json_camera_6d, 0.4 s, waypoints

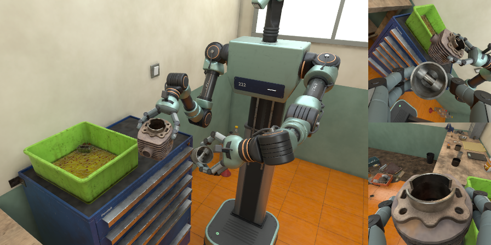R -95 32 904, -29 84 -45, -95 -22 20, 111, tips 0 -62 147, 12 67 146, -12 67 147. L 59 97 758, -66 17 73, 5 -96 27, 45, tips 0 32 144, 12 -30 146, -12 -31 146. Camera 1651, 1 -89 -46
{"right": {"position": [-0.095, 0.032, 0.904], "rotation": [-0.070, -0.492, -0.868, -0.953, -0.224, 0.204], "gripper": 0.111, "thumb": [0.000, -0.062, 0.147], "index": [0.012, 0.067, 0.146], "middle": [-0.012, 0.067, 0.147]}, "left": {"position": [0.059, 0.097, 0.758], "rotation": [-0.749, -0.217, -0.626, 0.055, -0.962, 0.267], "gripper": 0.045, "thumb": [0.000, 0.032, 0.144], "index": [0.012, -0.030, 0.146], "middle": [-0.012, -0.031, 0.146]}}

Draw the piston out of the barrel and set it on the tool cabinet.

{"right": {"position": [-0.153, -0.023, 0.959], "rotation": [-0.211, -0.559, -0.802, -0.823, -0.340, 0.454], "gripper": 0.097, "thumb": [0.000, -0.009, 0.143], "index": [0.012, 0.018, 0.146], "middle": [-0.012, 0.018, 0.146]}, "left": {"position": [0.059, 0.103, 0.797], "rotation": [-0.759, -0.001, -0.651, -0.032, -0.999, 0.039], "gripper": 0.030, "thumb": [0.000, -0.014, 0.122], "index": [0.012, 0.008, 0.129], "middle": [-0.012, 0.008, 0.129]}}
